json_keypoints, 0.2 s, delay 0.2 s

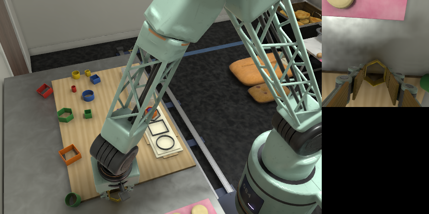R 624 -102 46, 0 -28 -96, 100 -8 2, 48. Base. Camera 683 443 925, -27 -68 -68, -93 35 1
{"arm": {"points": [623.5, -68.2, 160.7, 589.6, -99.6, 44.8, 657.9, -104.8, 46.4]}, "base": [0.0, 0.0, 0.000]}

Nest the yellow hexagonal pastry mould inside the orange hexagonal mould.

{"arm": {"points": [616.3, -79.4, 195.8, 584.8, -110.1, 79.8, 647.8, -114.3, 81.0]}, "base": [0.0, 0.1, 0.000]}
